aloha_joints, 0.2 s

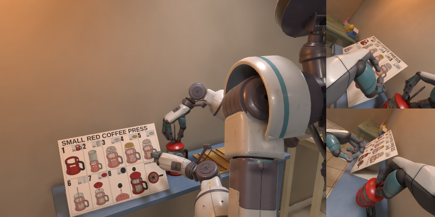R joints 73 5 -54 91 63 -80 -22, 632 248 174, 0 3 -100, 3 100 3, 11, tips 21 36 154, 35 67 156, 9 67 154. L joints -8 12 -4 138 -62 -52 141, 504 331 168, 98 -1 -20, -4 -99 -15, 9, tips 24 -37 133, 26 -79 135, 9 -54 93. Torso joints 495. Base. Camera -525 583 699, 93 -23 -29, -25 -97 -3
[-0.148, 0.218, -0.078, 2.407, -1.085, -0.914, 2.462, 0.07, 0.024, -0.037, 0.133, 0.026, -0.079, 0.135, 0.009, -0.054, 0.093, 1.270, 0.093, -0.939, 1.594, 1.107, -1.400, -0.392, 0.09, 0.021, 0.036, 0.154, 0.035, 0.067, 0.156, 0.009, 0.067, 0.154, 0.495, 0.000, 0.000, 0.000]

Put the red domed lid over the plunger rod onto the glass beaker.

[-0.147, 0.218, -0.078, 2.408, -1.084, -0.914, 2.462, 0.08, 0.024, -0.037, 0.133, 0.026, -0.079, 0.135, 0.009, -0.054, 0.093, 1.271, 0.092, -0.939, 1.594, 1.107, -1.402, -0.391, 0.00, 0.021, 0.041, 0.153, 0.034, 0.064, 0.155, 0.009, 0.066, 0.153, 0.495, 0.000, 0.000, 0.000]
